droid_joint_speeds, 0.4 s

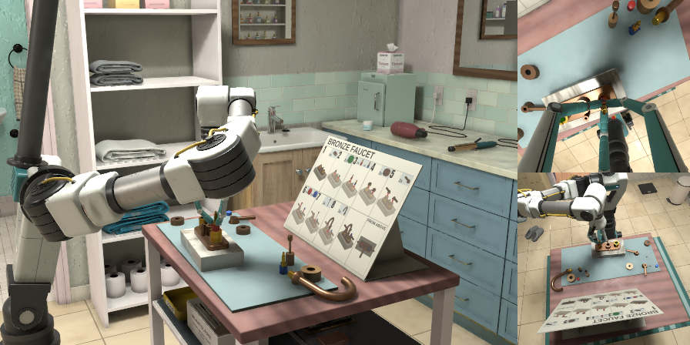R joints 126 46 -91 111 -68 99 32, 442 -129 118, 0 0 -100, -83 -56 0, 9, tips 0 -10 198, 10 6 199, -9 6 198. Torso joints 191. Base. Camera -34 -1403 581, 41 88 -25, 91 -42 -1

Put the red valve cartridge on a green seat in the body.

[-0.04, 0.01, -0.01, 0.03, -0.03, -0.03, 0.01, 1.00, 0.000, 0.000, 0.000, -0.003, 0.001, -0.004, 0.000, 0.000, 0.000, 0.000, 0.000, 0.000, 0.000]
